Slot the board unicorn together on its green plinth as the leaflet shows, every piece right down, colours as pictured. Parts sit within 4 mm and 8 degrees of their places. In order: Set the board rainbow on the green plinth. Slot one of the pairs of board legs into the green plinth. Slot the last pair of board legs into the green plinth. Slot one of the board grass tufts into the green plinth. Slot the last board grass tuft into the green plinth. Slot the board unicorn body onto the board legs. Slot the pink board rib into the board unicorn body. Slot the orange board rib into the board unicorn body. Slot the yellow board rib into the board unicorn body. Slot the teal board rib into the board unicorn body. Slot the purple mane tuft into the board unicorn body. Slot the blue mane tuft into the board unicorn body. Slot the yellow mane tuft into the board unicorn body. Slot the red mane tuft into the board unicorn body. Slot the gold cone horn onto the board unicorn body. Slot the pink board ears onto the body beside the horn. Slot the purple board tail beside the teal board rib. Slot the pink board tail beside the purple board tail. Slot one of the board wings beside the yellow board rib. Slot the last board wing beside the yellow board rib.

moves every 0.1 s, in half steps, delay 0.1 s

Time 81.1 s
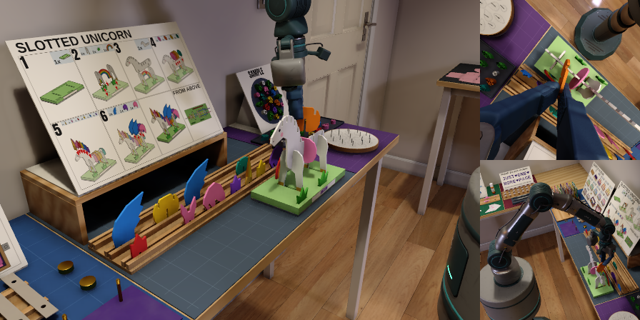C525 R535579480513599495467499406003e577455429

R503504488498550501500
R502502495500530500500
R501498497500510500500
hold
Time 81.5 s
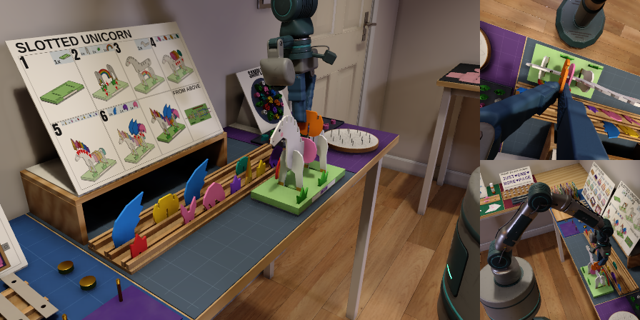C525 R535580478511599490441498419003e578456430

hold
R502500496
R504504495502502499500
R504514495
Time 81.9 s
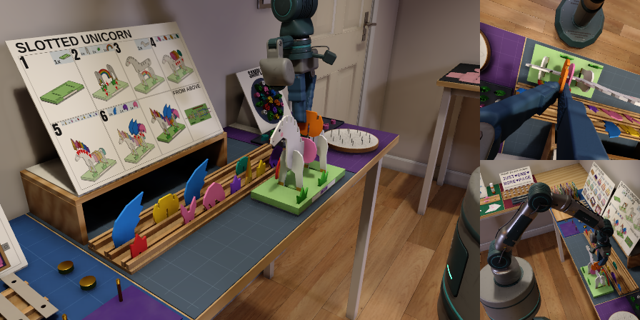C525 R536581478511599490440499420003e577456430

R502526496
R500534497
R500538497
R500536497
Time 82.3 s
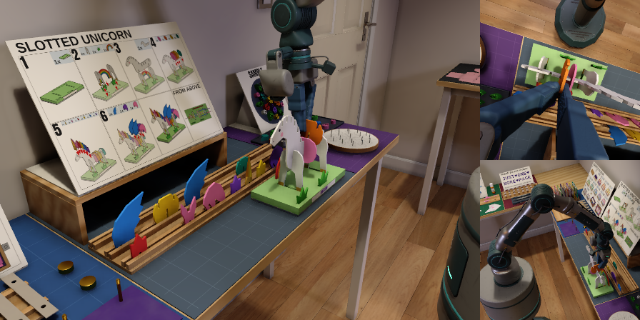C525 R536588478511599490440499420003e575459433

R500534497
R502528499
R502518499
R502508496
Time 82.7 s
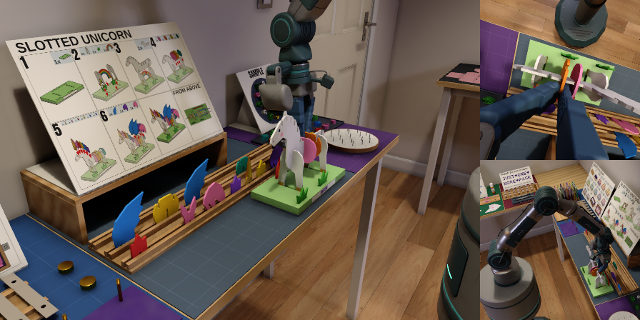C525 R536594478511599490440499420003e573462435

hold
hold
hold
R500498497500500500507
R500498497500500500510
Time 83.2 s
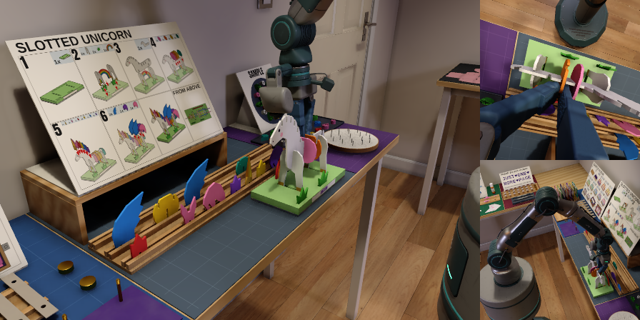C525 R536595478511599490440499420003e573462435

R500498497500500500503
R499496498
R491496504
R481494512
